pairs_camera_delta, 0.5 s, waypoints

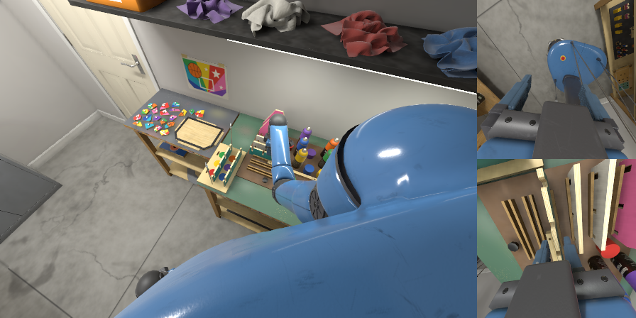R 175 -45 950, 0 53 85, 41 -77 48, 29. L -261 494 701, 0 53 85, 86 -43 27, 94. Base. Head -28 58. Camera 1741, 0 -53 -85

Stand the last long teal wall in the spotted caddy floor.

R: position x=-3 y=+19 z=+29 rotation rx=-0.1 ry=-0.3 rz=-0.3 | L: position x=+0 y=+0 z=+0 | base forward=+0 left=+0 turn_left=+0.0 | head pan=-0.1 tilt=+0.0
